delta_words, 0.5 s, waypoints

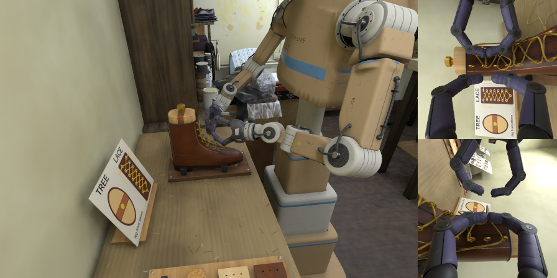R -29 435 819, -29 0 -96, -10 -99 3, 0, tips 0 -8 130, 0 6 131. L -15 435 786, -86 19 47, 23 97 2, 12, tips 0 14 130, 0 -14 131. Base. Camera 642, -2 51 86, 100 5 0

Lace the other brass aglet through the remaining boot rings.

R left 34 away 64 tipaway 2 cw 3 tipleft 3t500505496i500492495 L left 32 down 4 away 60 cw 3 tipleft 10 close 1i500500500 B500500500
